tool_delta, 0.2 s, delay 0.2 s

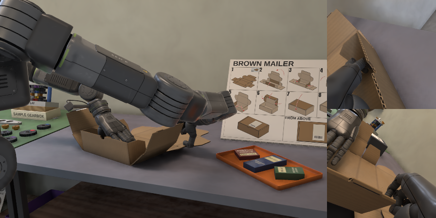R 36 387 1219, -27 92 29, -52 -39 76, 28, tips 17 18 106, 16 77 108, 6 44 74, -10 40 66, -21 39 59. L -187 428 1221, 1 100 1, -70 0 71, 96, tips 15 36 107, 21 -130 107, 4 -131 108, -13 -131 105, -31 -125 83. Base. Camera 427, -1 22 97, 100 4 0

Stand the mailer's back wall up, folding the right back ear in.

R496481527511499500501t500500500i500500499m500500500r500500500l500500501 L501502508494501500500t499500500i500500500m497506506r500501500l500500500 B500500500
